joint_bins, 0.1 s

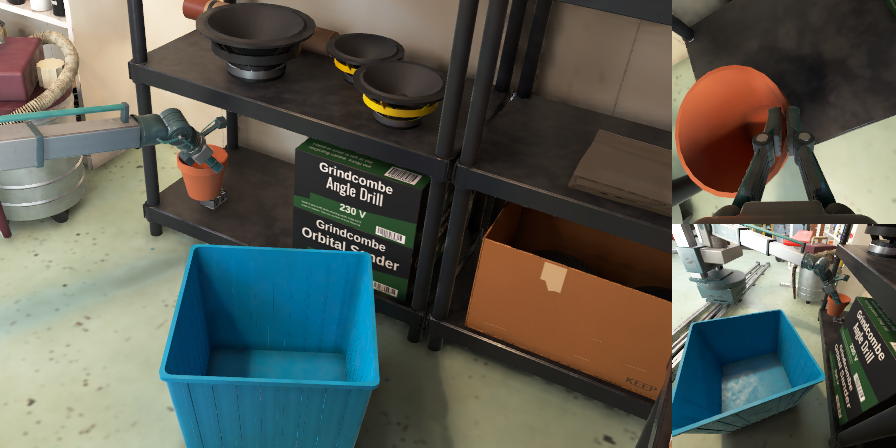R joints 24 82 208 210 17 -46 -9, 988 -365 185, 63 -5 -78, -32 -93 -20, 4. Torso joints 103. Base. Camera -428 -1471 1264, 73 37 -58, 49 -87 6

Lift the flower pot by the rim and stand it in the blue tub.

130 131 121 121 126 125 131 0 128 128 128 128
